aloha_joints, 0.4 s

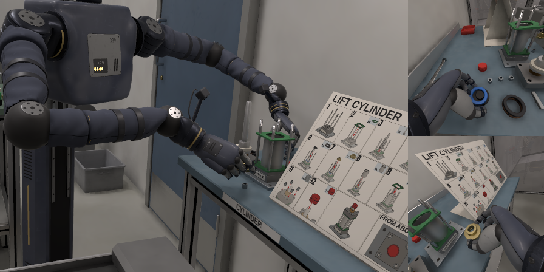R joints 58 35 -79 107 15 -47 123, 577 21 64, 20 76 -61, 97 -25 0, 24, tips 15 20 125, 16 72 125, 6 45 63, -10 43 56, -22 41 51. L joints 45 77 -63 92 116 -37 -8, 516 365 15, -9 -49 -87, -99 17 0, 35, tips 16 -11 125, 15 -78 126, 6 -43 74, -10 -41 66, -21 -39 59. Torso joints 677. Base. Camera 1055 -956 427, -51 82 -26, 84 54 9
[0.787, 1.349, -1.103, 1.605, 2.032, -0.640, -0.144, 0.37, 0.016, -0.011, 0.125, 0.015, -0.078, 0.126, 0.006, -0.043, 0.074, -0.010, -0.041, 0.066, -0.021, -0.039, 0.059, 1.017, 0.603, -1.381, 1.870, 0.270, -0.818, 2.147, 0.25, 0.015, 0.020, 0.125, 0.016, 0.072, 0.125, 0.006, 0.045, 0.063, -0.010, 0.043, 0.056, -0.022, 0.041, 0.051, 0.677, 0.000, 0.000, 0.000]

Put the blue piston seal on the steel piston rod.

[0.785, 1.348, -1.103, 1.604, 2.034, -0.637, -0.147, 0.29, 0.015, -0.016, 0.125, 0.014, -0.075, 0.126, 0.006, -0.044, 0.074, -0.010, -0.041, 0.066, -0.021, -0.039, 0.059, 1.018, 0.603, -1.381, 1.869, 0.270, -0.818, 2.146, 0.09, 0.017, 0.033, 0.122, 0.017, 0.059, 0.123, 0.006, 0.045, 0.063, -0.011, 0.043, 0.056, -0.022, 0.041, 0.050, 0.676, 0.000, 0.000, 0.000]
